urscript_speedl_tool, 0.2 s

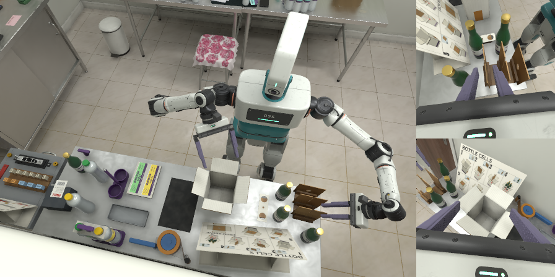R 29 940 416, 23 71 -67, -94 0 -33, 128. L 488 1132 250, -62 77 16, 25 0 97, 36. Base. Camera 1315, -2 88 48, 100 2 0

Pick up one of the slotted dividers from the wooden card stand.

speedl(in_tool([0.000, 0.000, 0.000, 0.00, 0.00, 0.00]), a=5) # right
rq_move(0) # right
speedl(in_tool([-0.041, 0.000, 0.099, 0.00, 0.00, 0.00]), a=5) # left
rq_move(182) # left
set_base([0.000, 0.000, 0.00])
